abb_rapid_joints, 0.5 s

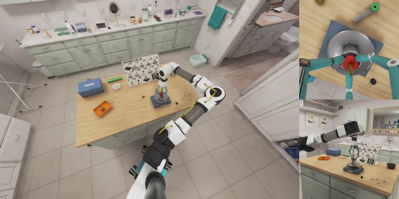R joints 54 123 -58 101 -71 84 -62, 252 -615 1025, 0 0 -100, -70 -71 0, 28, tips 0 -17 199, 19 11 199, -19 11 199. Torso joints 327. Base. Head -59 58. Camera 55 -71 1837, 27 -45 -85, -85 -52 0
MoveAbsJ [53.5,123.2,-57.8,101.5,-70.9,83.8,-62.1], vmax, fine, tool0;
g_MoveTo 27.9;
Set_thumb [0.0,-17.4,198.9];
Set_index [18.6,11.4,199.1];
Set_middle [-18.7,11.2,198.9];
Set_torso [326.8];
Set_base [0.0,0.0,0.0];
Set_head [-58.7,58.1];

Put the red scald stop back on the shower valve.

MoveAbsJ [53.2,123.5,-55.9,100.8,-70.2,85.5,-62.6], vmax, fine, tool0;
g_MoveTo 33.3;
Set_thumb [0.0,-20.8,199.1];
Set_index [21.4,13.2,199.5];
Set_middle [-21.5,12.8,199.3];
Set_base [-0.1,-0.2,0.0];
